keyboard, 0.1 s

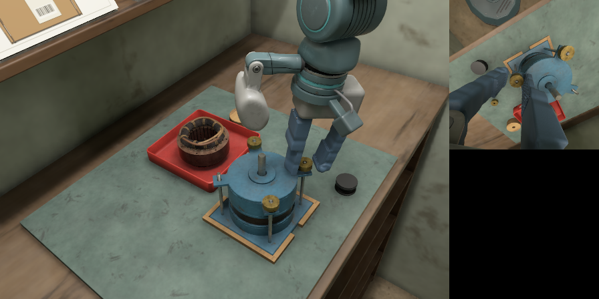R 87 422 434, -14 99 -1, -98 -14 -12, 31. Camera 545, -4 66 75, 100 6 0

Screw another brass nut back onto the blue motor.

> d1 s2 q12
